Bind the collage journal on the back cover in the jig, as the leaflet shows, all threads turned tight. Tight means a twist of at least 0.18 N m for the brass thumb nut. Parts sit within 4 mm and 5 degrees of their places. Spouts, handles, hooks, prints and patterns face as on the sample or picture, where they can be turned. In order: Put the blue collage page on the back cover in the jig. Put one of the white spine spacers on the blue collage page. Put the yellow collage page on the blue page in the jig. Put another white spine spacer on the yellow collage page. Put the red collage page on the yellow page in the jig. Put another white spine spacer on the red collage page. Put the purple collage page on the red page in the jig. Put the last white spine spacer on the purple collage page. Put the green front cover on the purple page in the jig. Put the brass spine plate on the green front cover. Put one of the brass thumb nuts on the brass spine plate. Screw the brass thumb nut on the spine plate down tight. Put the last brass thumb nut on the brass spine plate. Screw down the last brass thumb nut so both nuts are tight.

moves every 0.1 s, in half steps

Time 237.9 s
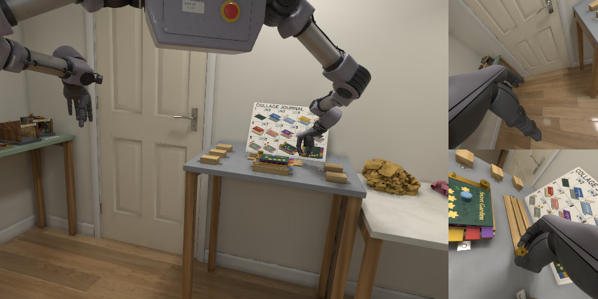C513 R596579586501600500436501577018t515529624i522561626m505562625r488543556l472540551e602496496 L381544505500600500526500403096t515512623i526395624m505394625r484394622l460398603e366484402

R420484476499436502500
R420484476499438502500
R420486476499438502500
R420486476499438502500
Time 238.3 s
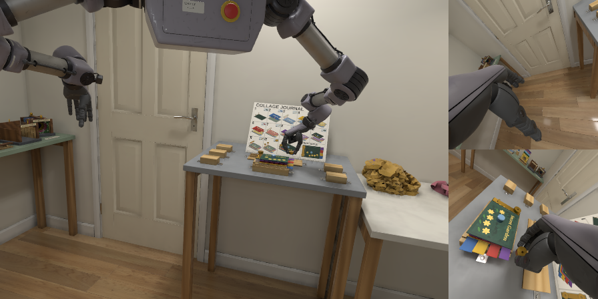C513 R580576580501600500409501542018t515529624i522561626m505562625r488543556l472540551e601497497 L381544505500600500526500403096t515512623i526395624m505394625r484394622l460398603e366484402

R420486476499438502500
R419484477499436502500
R419484477499436502500
R417484476499436502500
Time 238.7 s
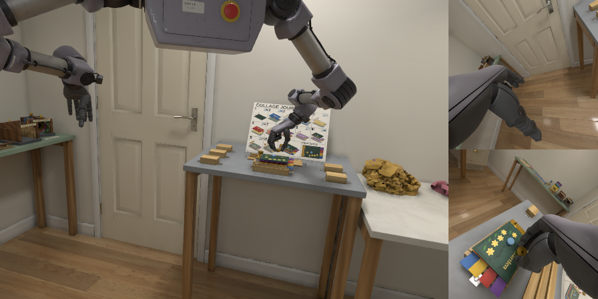C513 R563573575501600501400501498018t515529624i522561626m505562625r488543556l472540551e594505500 L381544505500600500526500403096t515512623i526395624m505394625r484394622l460398603e366484402

R417486476499436502500
R419488477499438502500
R417492476497446501500
R420498476498454499500
